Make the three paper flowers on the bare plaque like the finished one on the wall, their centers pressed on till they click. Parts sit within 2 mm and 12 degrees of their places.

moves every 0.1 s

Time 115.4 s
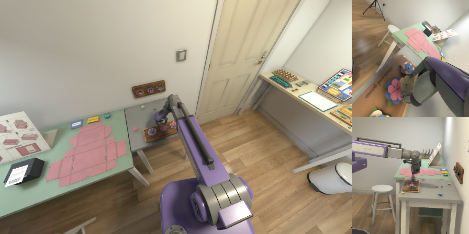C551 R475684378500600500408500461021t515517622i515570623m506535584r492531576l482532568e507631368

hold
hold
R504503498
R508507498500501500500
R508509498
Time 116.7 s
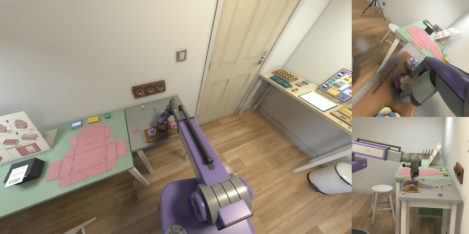C551 R478691377500600500408500462020t515517622i515570623m506535584r492531576l482532568e509637368

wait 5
R501499499t500501500i500499500
Rt500499500i500501500
hold
Rt500499500i500501500
Rt500499500i500501500
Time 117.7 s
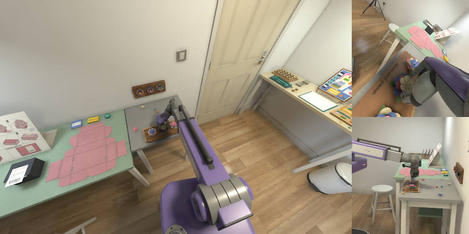C551 R478692377500600500408500462022t515516622i515571623m506535584r492531576l482532568e509637368

Rt500498500i500502500
Rt500494500i500506500r500500501
R501498500t500493500i500510500m500501501l500500501
R501497500t500496500m500501502l500501502
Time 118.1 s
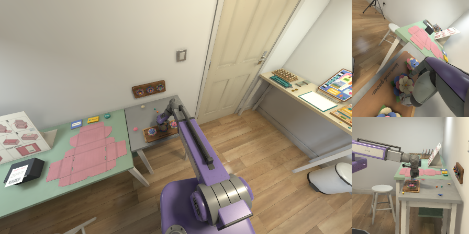C551 R478692377500600500408500462028t515512622i515575623m506535584r492531577l482532568e509637368

R501495499t500500499r500500501
R501492499t500502500
R501490499t500503500m500500501
R501491500t500503500l500500501
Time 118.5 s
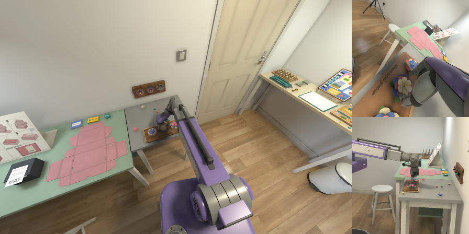C551 R478689377500600500408500462032t515511622i515581623m506536586r492531578l482532570e509635367

R501493500t500503500
hold
hold
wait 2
Rt500498500i500503499
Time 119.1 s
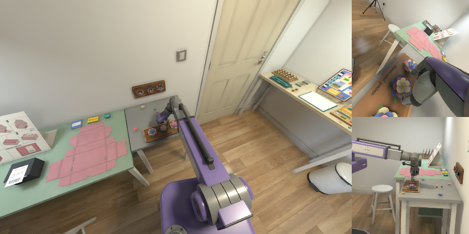C551 R478687377500600500408500462030t515514622i515581623m506536587r492531578l482532570e509634368

Rt500491501i500511498
Rt500482501i500517497
Rt500480500i500518496
Rt500485499
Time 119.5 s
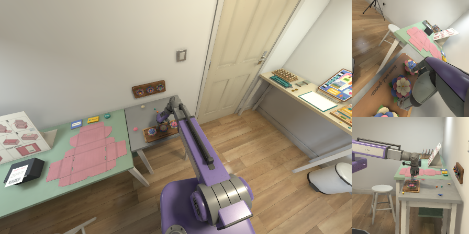C551 R478688377500600500408500462054t515498623i515598620m506536587r492531578l482532570e509634368

hold
hold
hold
R502499503501503500500t500502500i500499501
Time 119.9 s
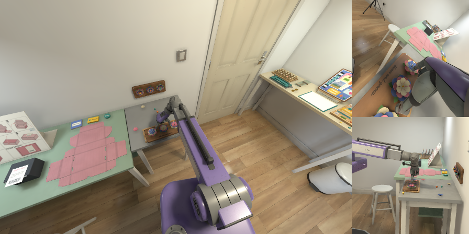C551 R478688377500600500408500462065t515490622i515603619m506536587r492531578l482532570e509634368

R504499508501506500500t500506500i500495502
R508499517500511500500t500509500i500492502
R511499527500515500500t500510500i500491503
R515499537500518500500t500509499i500491500
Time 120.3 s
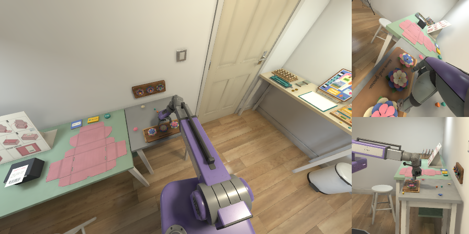C551 R481687385500600500403500477049t515500622i515594621m506536587r492531578l482532570e512634370

R518499545500520500500t500510493i500491495
R519499548501521500500t500511487i500491489
R519499549501521500500t501509487i501491485
R520499549501521500500t501507491i501491489
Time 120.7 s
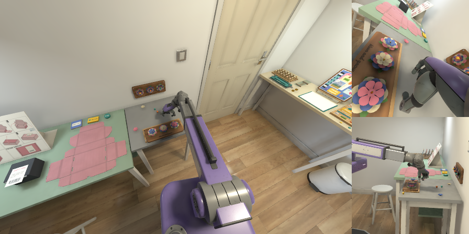C551 R488687404500600499400500505030t516513609i516581609m506536587r492531578l482532570e519634381

R520499550501521500500t501506495i501496494
R520500549501521500500t501505497i501497498
R519500549501521500500t500505499i500496499m500500499l501500500
R519501549501521500500t501512497i502488496m500499496r500499496l501500497
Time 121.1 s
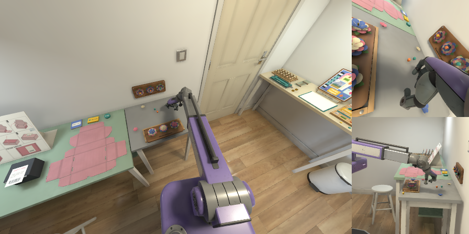C551 R495688424500600499406500533020t516520606i517575605m506536586r492531578l482532570e525635392

R519503549501521500500t500501500i500499500m500501500r499500500l501500500
R519507548501521500500t500497500m500501501l500500501
R518512546501521500500i499506502
R515517538501520499500m500500501
